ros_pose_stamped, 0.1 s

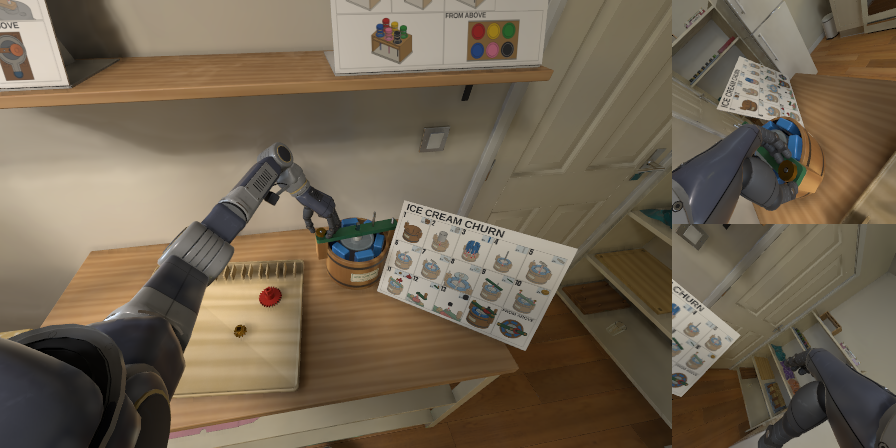R 357 -402 1279, 26 -33 -91, 89 -29 36, 96, tips 15 -12 123, 21 106 124, 4 106 125, -13 107 122, -28 104 102. L 620 213 1048, -1 0 -100, -4 100 0, 33, tips 14 -23 125, 24 -70 126, 7 -70 125, -10 -41 59, -22 -40 53. Base. Camera 113 22 1598, 69 20 -69, 28 -96 0
right_pose: {position: {x: 0.3573, y: -0.4016, z: 1.2793}, orientation: {x: 0.804, y: 0.554, z: 0.014, w: 0.214}}
right_gripper: {position: 0.0960}
right_thumb: {thumb_x: 0.0149, thumb_y: -0.0120, thumb_z: 0.1231}
right_index: {index_x: 0.0211, index_y: 0.1056, index_z: 0.1242}
right_middle: {middle_x: 0.0039, middle_y: 0.1063, middle_z: 0.1253}
right_ring: {ring_x: -0.0125, ring_y: 0.1067, ring_z: 0.1216}
right_little: {little_x: -0.0281, little_y: 0.1044, little_z: 0.1022}
left_pose: {position: {x: 0.6203, y: 0.2131, z: 1.0483}, orientation: {x: 0.020, y: -1.000, z: -0.002, w: 0.003}}
left_gripper: {position: 0.0326}
left_thumb: {thumb_x: 0.0136, thumb_y: -0.0228, thumb_z: 0.1245}
left_index: {index_x: 0.0237, index_y: -0.0705, index_z: 0.1258}
left_middle: {middle_x: 0.0065, middle_y: -0.0703, middle_z: 0.1251}
left_ring: {ring_x: -0.0097, ring_y: -0.0411, ring_z: 0.0586}
left_little: {little_x: -0.0216, little_y: -0.0397, little_z: 0.0531}
base: {forward: 0.0000, left: 0.0000, turn_left: 0.000}

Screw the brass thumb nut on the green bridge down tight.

right_pose: {position: {x: 0.3572, y: -0.4015, z: 1.2794}, orientation: {x: 0.804, y: 0.554, z: 0.013, w: 0.214}}
left_pose: {position: {x: 0.6205, y: 0.2126, z: 1.0488}, orientation: {x: 0.020, y: -1.000, z: -0.003, w: 0.002}}
left_gripper: {position: 0.0329}
left_thumb: {thumb_x: 0.0137, thumb_y: -0.0229, thumb_z: 0.1246}
left_index: {index_x: 0.0237, index_y: -0.0708, index_z: 0.1258}
left_middle: {middle_x: 0.0065, middle_y: -0.0701, middle_z: 0.1251}
left_ring: {ring_x: -0.0097, ring_y: -0.0391, ring_z: 0.0611}
left_little: {little_x: -0.0218, little_y: -0.0398, little_z: 0.0556}
base: {forward: 0.0001, left: 0.0000, turn_left: 0.000}
